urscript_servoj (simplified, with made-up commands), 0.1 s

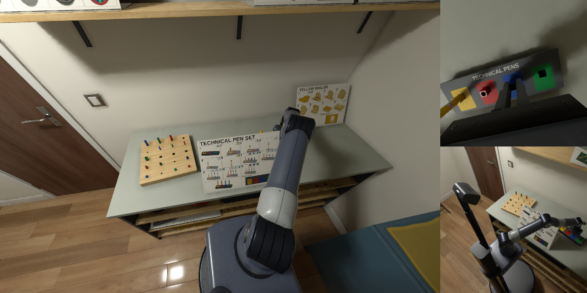R joints 33 77 34 3 64 -27, 630 -362 877, 10 -2 -99, -12 -99 1, 14. Torso joints 576. Base. Head -9 49. Camera 18 139 1598, 64 -11 -76, -16 -99 0
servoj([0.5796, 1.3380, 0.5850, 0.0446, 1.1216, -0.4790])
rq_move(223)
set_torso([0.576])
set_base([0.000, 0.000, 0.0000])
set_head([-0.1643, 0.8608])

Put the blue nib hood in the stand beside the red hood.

servoj([0.5785, 1.3475, 0.5847, 0.0447, 1.1122, -0.4782])
rq_move(254)
set_base([0.000, 0.000, 0.0001])
